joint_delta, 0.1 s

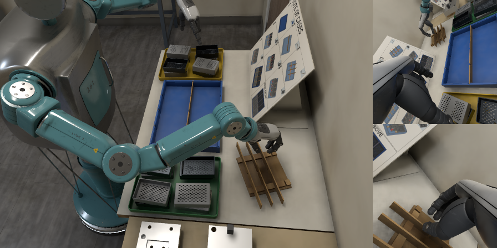R joints 73 23 -48 64 46 -64 11, 706 -181 74, 7 2 -100, 95 29 7, 16, tips 15 31 124, 21 62 126, 4 62 125. L joints 59 57 -23 121 85 -90 0, 450 242 191, 0 0 -100, -64 76 0, 72, tips 15 12 123, 16 -105 124, 6 -44 74. Torso joints 267. Base. Camera 593 -716 826, -13 63 -76, 99 11 -8

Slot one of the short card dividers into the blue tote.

R499490501453506533466499t500499500i500500500m500499500 L500500500500500500500499t500500500i500500500m500500500 B500500500
